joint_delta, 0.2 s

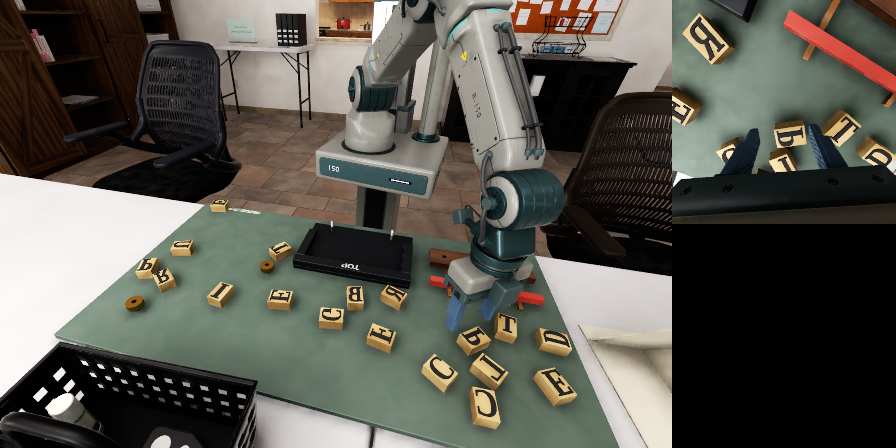R joints -34 51 2 84 -3 45 -5, 543 343 67, 0 -1 -100, -67 74 -1, 58. Torso joints 494. Base. Camera 927 263 476, -75 -32 -57, -40 92 1

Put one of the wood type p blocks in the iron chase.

R503499502503501495497500 B500500500
